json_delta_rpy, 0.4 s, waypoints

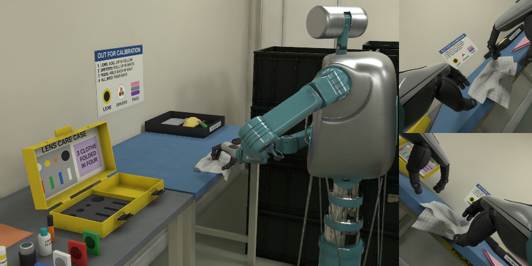R 455 -16 863, 71 13 -69, 68 12 72, 49, tips 15 15 124, 21 79 125, 4 78 125. L 477 119 871, 57 -26 -78, -73 29 -62, 37, tips 15 -21 124, 21 -72 125, 4 -73 125. Base. Camera -137 1763 1462, 38 -89 -26, -92 -40 1

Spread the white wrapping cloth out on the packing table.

{"right": {"position": {"x": -2.2, "y": 7.6, "z": -30.5}, "rotation": {"roll": 1.3, "pitch": -6.6, "yaw": -0.1}, "thumb": {"thumb_x": 0.1, "thumb_y": -0.1, "thumb_z": 0.0}, "index": {"index_x": 0.0, "index_y": -0.2, "index_z": 0.0}, "middle": {"middle_x": 0.0, "middle_y": -0.1, "middle_z": 0.0}}, "left": {"position": {"x": -16.6, "y": -9.9, "z": -23.6}, "rotation": {"roll": -1.3, "pitch": -6.0, "yaw": -1.4}, "grip": 0.37, "thumb": {"thumb_x": 0.0, "thumb_y": -1.7, "thumb_z": 0.0}, "index": {"index_x": 0.0, "index_y": 0.2, "index_z": -1.0}, "middle": {"middle_x": 0.5, "middle_y": 0.7, "middle_z": 0.0}}, "base": {"forward": 0.0, "left": -0.1, "turn_left": 0.0}}
